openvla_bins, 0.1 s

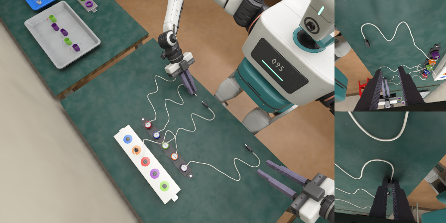R 121 -103 842, 47 74 49, 76 -61 20, 11. L 334 194 589, -45 -28 85, -77 61 -20, 36. Base. Camera 1562, -1 -33 -95

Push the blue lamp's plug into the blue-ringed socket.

127 127 126 128 126 127 0 128 128 128 128 128 128 71 128 128 128
